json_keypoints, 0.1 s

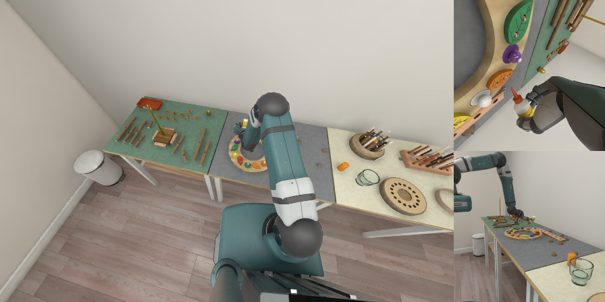R 690 115 102, 86 -41 -30, 36 91 -23, 26, tips 15 24 124, 24 65 126, 6 66 126. Base. Camera 9 178 873, 53 4 -85, 7 -100 0
{"arm": {"points": [587.2, 164.7, 138.0, 682.1, 94.0, 107.4, 698.6, 135.8, 96.9], "thumb": [15.0, 24.4, 124.3], "index": [23.9, 65.1, 125.5], "middle": [5.8, 65.9, 125.7]}, "base": [0.0, 0.0, 0.000]}

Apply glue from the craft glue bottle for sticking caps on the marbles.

{"arm": {"points": [612.7, 135.7, 136.9, 706.1, 65.9, 104.6, 719.1, 93.6, 97.5], "thumb": [15.2, 33.3, 122.4], "index": [23.5, 60.4, 124.2], "middle": [5.6, 61.6, 124.4]}}
